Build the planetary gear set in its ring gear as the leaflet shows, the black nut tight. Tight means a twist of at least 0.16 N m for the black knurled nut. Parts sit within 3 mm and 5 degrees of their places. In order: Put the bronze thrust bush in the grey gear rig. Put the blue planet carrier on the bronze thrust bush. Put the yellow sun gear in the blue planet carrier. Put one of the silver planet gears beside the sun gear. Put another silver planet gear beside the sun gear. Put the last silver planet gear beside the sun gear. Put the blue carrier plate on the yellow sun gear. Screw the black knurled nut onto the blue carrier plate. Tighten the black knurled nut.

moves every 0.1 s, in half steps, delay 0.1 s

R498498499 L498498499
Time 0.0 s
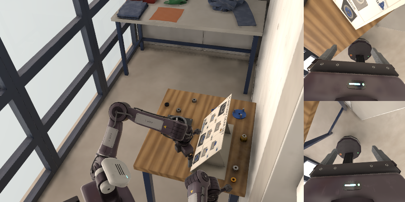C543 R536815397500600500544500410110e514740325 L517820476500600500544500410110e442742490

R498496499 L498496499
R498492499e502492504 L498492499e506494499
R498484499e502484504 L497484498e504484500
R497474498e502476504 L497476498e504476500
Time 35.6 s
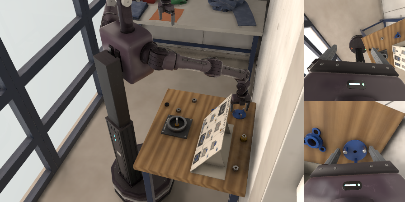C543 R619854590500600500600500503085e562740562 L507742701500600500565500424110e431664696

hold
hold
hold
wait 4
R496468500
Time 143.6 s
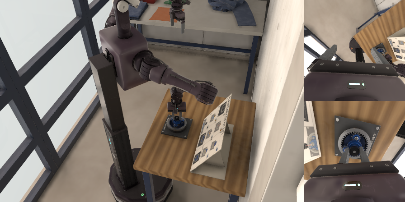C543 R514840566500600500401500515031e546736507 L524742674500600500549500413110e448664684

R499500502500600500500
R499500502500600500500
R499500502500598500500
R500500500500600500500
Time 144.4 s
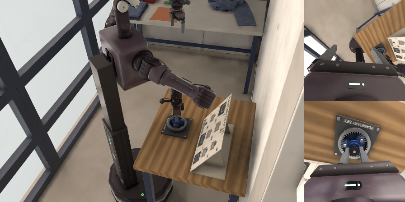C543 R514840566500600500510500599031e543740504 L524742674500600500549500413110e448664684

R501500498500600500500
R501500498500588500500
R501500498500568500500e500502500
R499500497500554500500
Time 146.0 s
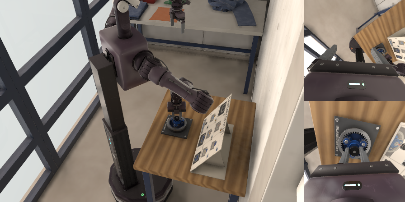C543 R514840566500600500600500493031e539744501 L524742674500600500549500413110e448664684

hold
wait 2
R498500499500500500500
R498500499500510500500
R498500499500524500500
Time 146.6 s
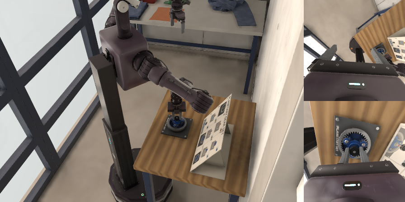C543 R514840566500600500600500494031e539744501 L524742674500600500549500413110e448664684

R498500499500532500500
R497498498500532500500
R497498498500532500500
R497498498500532500500
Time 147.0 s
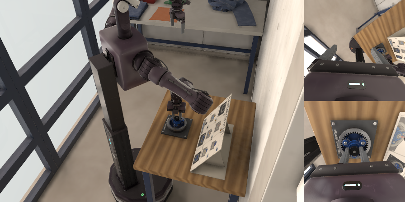C543 R514840566500600500596500473031e539745500 L524742674500600500549500413110e448664684

R497498501500532500500
R497500501500532500500
R497500501500532500500
R497500501500530500500
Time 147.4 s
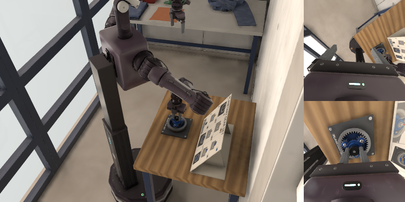C543 R514840566500600500588500452031e538746500 L524742674500600500549500413110e448664684

R497500501500522500500
hold
hold
R498500499500502500511
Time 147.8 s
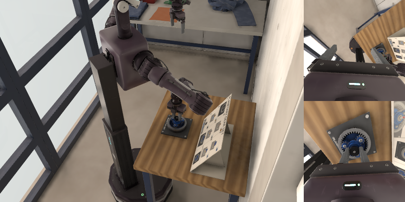C543 R514840566500600500582500443031e538746500 L524742674500600500549500413110e448664684

R497496501500500500500
R498476503
R497454512500500500540
R497434538502498501540e534480547
R495444558500496500540e553476585
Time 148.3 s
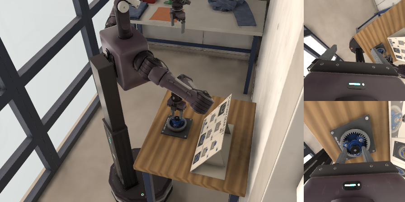C543 R514834568500600500582500443054e539745501 L524742674500600500549500413110e448664684

R498454576498494499540e558472611
R499462586498492499535e552462621
R499466586500492500500e540444621
R497464585500494500500e528438614
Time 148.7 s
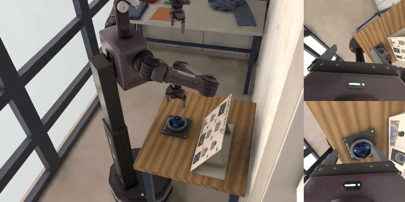C543 R514824586500600500585500448110e551739523 L524742675500600500549500413110e448664684

R496464580500494500500e516436604
R495468572500494500500e505436590
R498476557500494500500e498450567
R499484539e497476538
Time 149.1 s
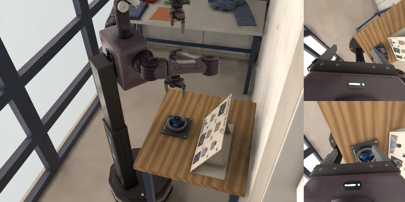C543 R514817603500600500587500452110e555725546 L523742675500600500549500413110e448664684

R498492518e499490516
Re501494503
R499498497
hold
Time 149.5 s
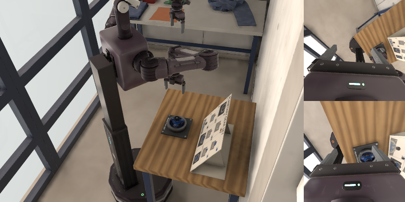C543 R514816607500600500588500452110e554721552 L524742675500600500549500413110e448665684

R497500498
hold
hold
hold
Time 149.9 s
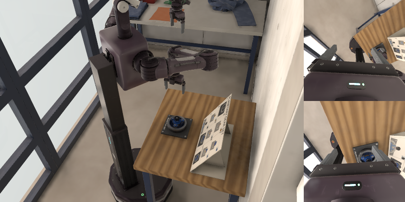C543 R514816607500600500588500452110e554721552 L523742675500600500549500413110e448664684

hold
hold
hold
hold
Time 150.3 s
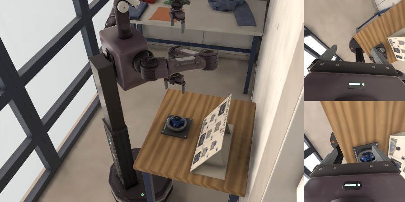C543 R514816607500600500588500452110e554721552 L524742674500600500549500413110e448664684

hold
hold
hold
hold
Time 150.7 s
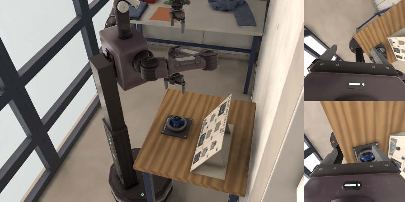C543 R514816607500600500588500452110e554721552 L524742675500600500549500413110e448664684

done
